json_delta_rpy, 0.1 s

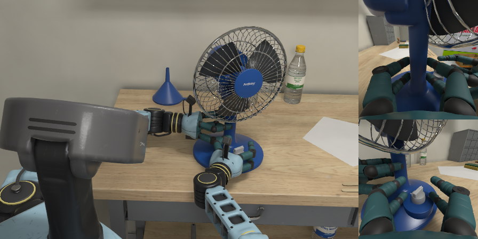R 669 226 67, 94 35 -4, 35 -94 0, 47, tips 19 -31 131, 19 32 131, -19 31 131, -19 -31 131. L 698 292 89, 60 -80 -1, -80 -60 0, 26, tips 18 21 129, 19 -21 130, -19 -22 130, -19 21 130. Camera -102 -336 681, 60 63 -49, 73 -69 2

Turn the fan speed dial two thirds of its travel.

{"left": {"grip": 0.10}}
